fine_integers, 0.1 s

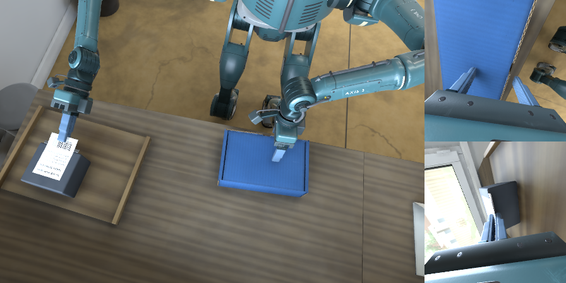R 588 -525 92, 92 -9 -39, -38 3 -92, 4. L 481 42 69, 18 1 -98, -98 -5 -19, 81. Base. Camera 799 -95 828, -35 -5 -93, -19 98 2
58819,-52479,9213,-14387,15783,-10584,390,48129,4233,6919,-21760,20615,-1881,8095,0,0,0

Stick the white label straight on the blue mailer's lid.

58820,-52477,9513,-14389,15788,-10599,0,47969,4257,6389,-21869,20759,-1610,8017,17,2,0
